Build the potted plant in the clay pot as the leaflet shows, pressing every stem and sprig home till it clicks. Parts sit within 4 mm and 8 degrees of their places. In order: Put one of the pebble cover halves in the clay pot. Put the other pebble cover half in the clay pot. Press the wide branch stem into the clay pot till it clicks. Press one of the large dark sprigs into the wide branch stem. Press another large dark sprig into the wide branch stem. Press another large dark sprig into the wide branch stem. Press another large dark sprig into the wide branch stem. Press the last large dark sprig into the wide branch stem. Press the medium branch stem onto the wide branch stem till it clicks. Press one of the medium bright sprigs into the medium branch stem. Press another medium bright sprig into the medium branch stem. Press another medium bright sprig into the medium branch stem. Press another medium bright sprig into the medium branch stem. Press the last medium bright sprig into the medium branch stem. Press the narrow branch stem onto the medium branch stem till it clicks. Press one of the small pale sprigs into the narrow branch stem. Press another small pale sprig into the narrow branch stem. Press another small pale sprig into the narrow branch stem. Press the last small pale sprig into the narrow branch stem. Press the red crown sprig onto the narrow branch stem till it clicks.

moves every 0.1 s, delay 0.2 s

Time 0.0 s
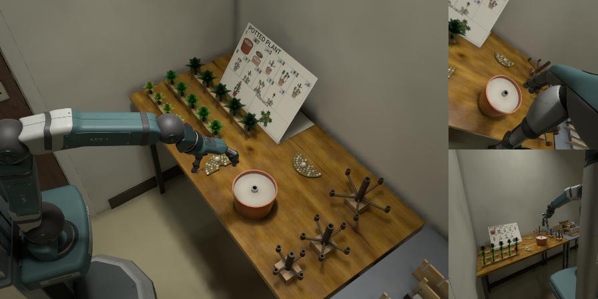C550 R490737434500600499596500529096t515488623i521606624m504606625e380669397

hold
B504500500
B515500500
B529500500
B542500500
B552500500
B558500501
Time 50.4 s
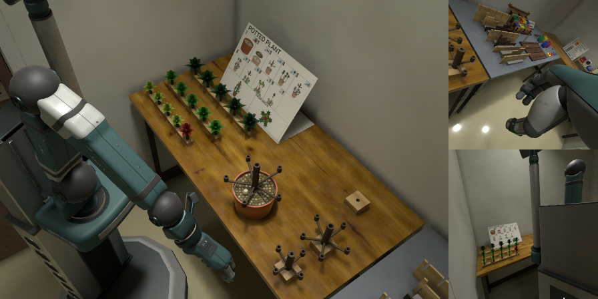C550 R493740357503600500585497448036t516521625i524572626m506572625e403637405

B501500516
B500500527
R499499502 B500500536
B500500545
B500500553
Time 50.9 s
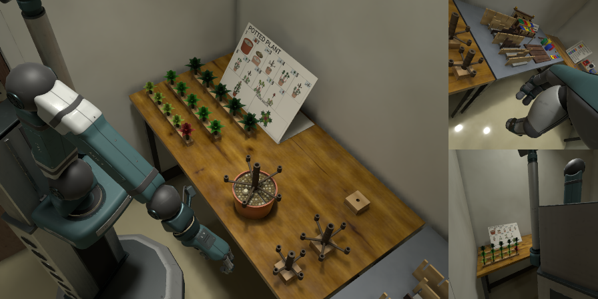C550 R494741363503600500587498451036t516522625i524572626m506572625e402637407

B500500560
B500500566
B500500572
R500500501 B500500576
B500500578
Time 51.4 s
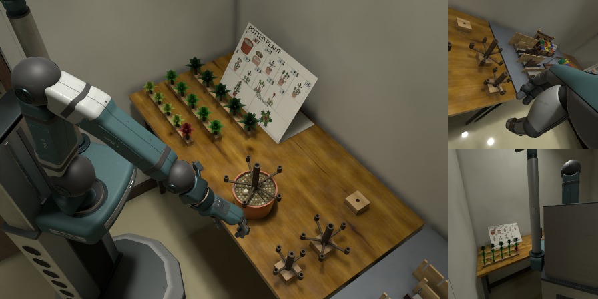C550 R503741387503600501596498471036t516522625i524572626m506572625e404637411

B500500580
B500500581
B500500581
B500500579
B500500575
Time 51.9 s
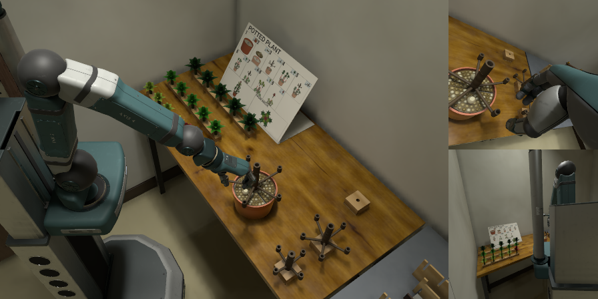C550 R506741424502600501600498500036t516522625i524572626m506572625e404637418

B500500571
B500500565
R500500500 B500500558
B500500551
B500500543
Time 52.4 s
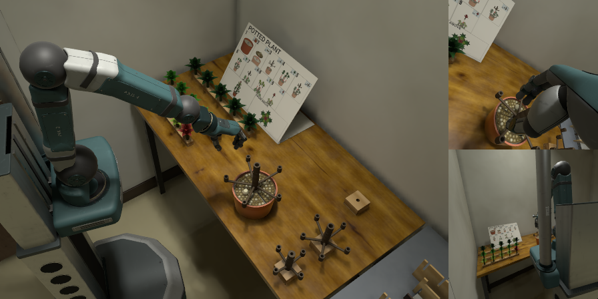C550 R499741458502600502596498527036t516522625i524572626m506572625e403637424

R500500500 B500500534
B500500525
B500500515
R501500499
hold
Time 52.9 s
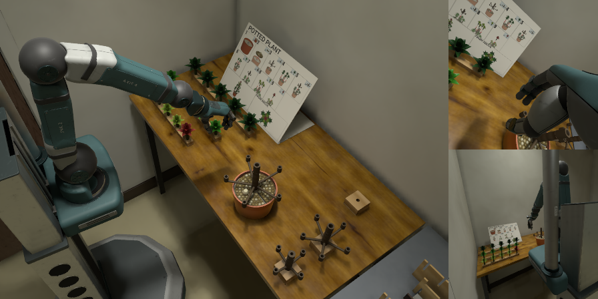C550 R492741475502600502591498542036t516522625i524572626m506572625e402637427

hold
hold
B500500500
Rt499495501i499506501m499495497
Rt499485502i497517502m499480485
Rt500474500i496526500m499474468
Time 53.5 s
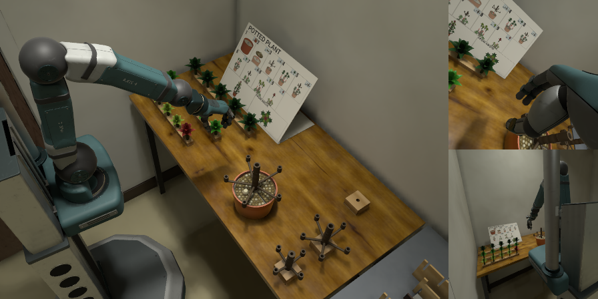C550 R492741476502600502591498542036t516522625i524572626m506572625e402637428

Rt500473498i494526497m500478460
Rt500481497i494516496m501492470
Rm501500483
Rm501500492
hold
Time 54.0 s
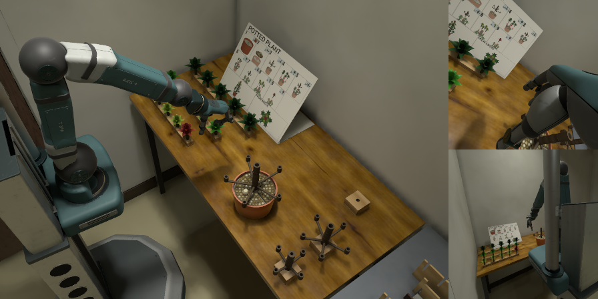C550 R492741476502600502591498542067t515491624i517604625m506543583e402637428

R502500502t500510501i500494502m500499498
R508502512499497500500t500516501i500489502
R515505524499494500500i500488501
R521510534498492499500t500510500i500489500
R524515539498491499500i500491499
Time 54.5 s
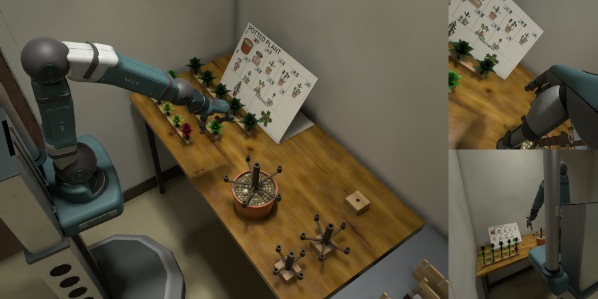C550 R493741478502600502590498544059t515497624i515600626m506544575e404638429

R525521542498491499500t500509500i500495500m500500499
R525525542497490498500t500501500i500497500
R524527542497490498500
R523528541498491498500
R522529539498492498500t500499500m500500501
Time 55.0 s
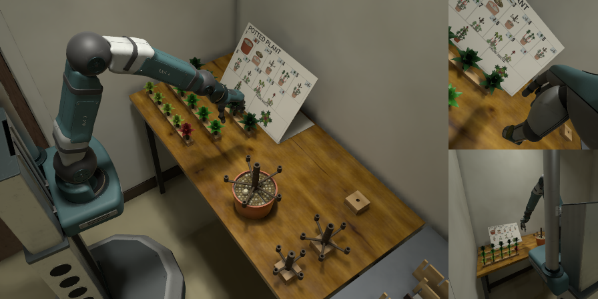C550 R506750498503600497581499558040t515510624i515586625m506544574e424644442

R521528536499493498500
R518525531499495498500
R515522526499496499500
R512517520500497499500
R508512515500498499500
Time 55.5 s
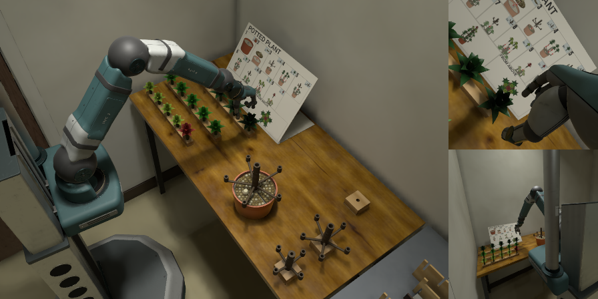C550 R518765518506600493572501569042t515508624i515586625m506544575e440658457

R504506508
hold
R500500500
hold
R500502500
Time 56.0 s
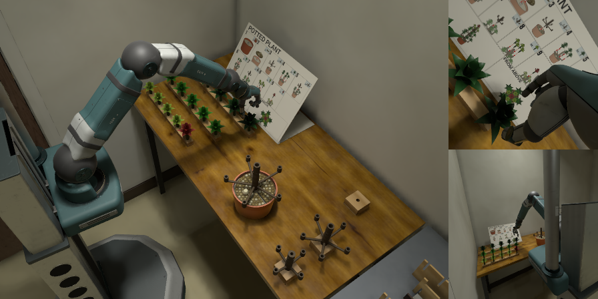C550 R522771524507599492570501571042t515508624i515586625m506544575e445664462

R500508500
R500515501
R500518501
R499519500
R499516500
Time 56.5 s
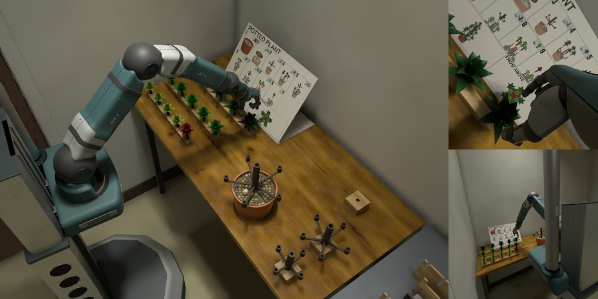C550 R522774524507599492570501571042t515508624i515586625m506544575e446666463

R500512500
hold
hold
Ri500499500
Rt500504500i500495500
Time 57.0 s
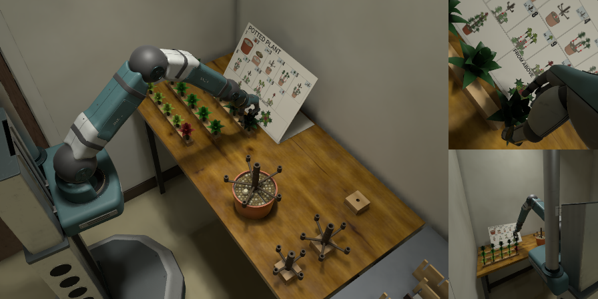C550 R522781524507599492570501571042t515508624i515586625m506544575e448670465

hold
Rt500504500i500495500
Rt500504500i500495500
Ri500495500
Rt500503500i500495500
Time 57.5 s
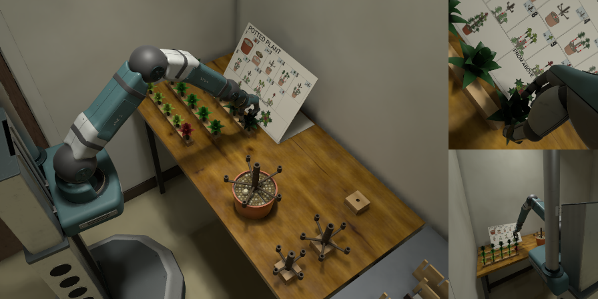C550 R522781524507599492570501571035t515512624i515580625m506544575e448670465

Rt500504500i500495500
Rt500504500i500495500
Rt500504500i500495500
Rt500504500i500495500
Rt500504500i500495500
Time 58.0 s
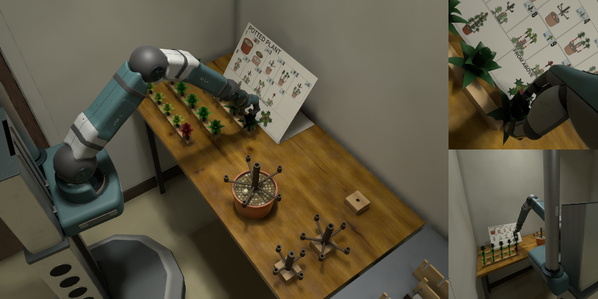C550 R522781524507599492570501571026t515517624i515573625m506544575e448670465

Rt500505500i500495500
Rt500501500i500499500
Rt501514497i502486496m500500498
Rt502526493i503475491m500500497
Rt503533489i505468487m500500497
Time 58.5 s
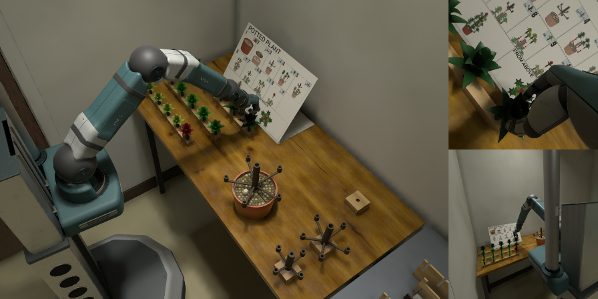C550 R522781524507599492570500571021t515520625i515569626m506544575e448670465

Rm500500497
Rt502529491i505471489m500500497
Rt501521494i504478493m500500497
Rt501519495i502480493m500500497
Rt503519495i499479493m500500497
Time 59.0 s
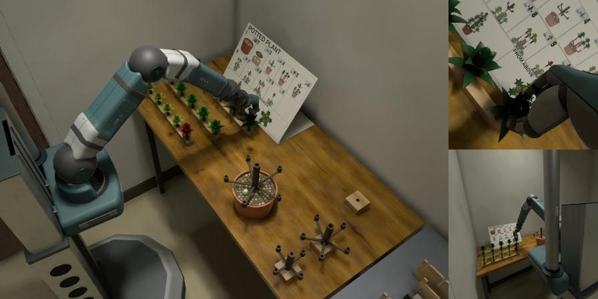C550 R522781524507599492570500571017t515523624i519567625m506544570e448670465

R500493500m500500497
R500483500
R499471495m500500497
R499463488500501500500
R499458480500503500500
